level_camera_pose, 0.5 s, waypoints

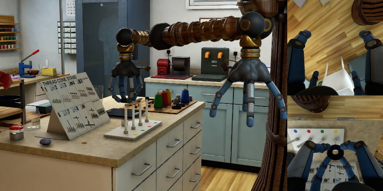R -79 331 1834, 2 100 1, -93 2 -38, 51, tips 0 -34 178, 35 0 178, 0 37 178, -36 0 178. L 335 279 1265, 0 100 0, 18 0 98, 195, tips 0 110 179, 110 0 179, 0 -110 179, -110 0 179. Base. Camera 1376, 0 17 99, 100 0 0
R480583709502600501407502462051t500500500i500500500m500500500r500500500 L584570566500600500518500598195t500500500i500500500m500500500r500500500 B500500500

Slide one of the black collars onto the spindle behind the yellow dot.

R480605709500600500407500462037t500512495i484501493m500482493r518500493
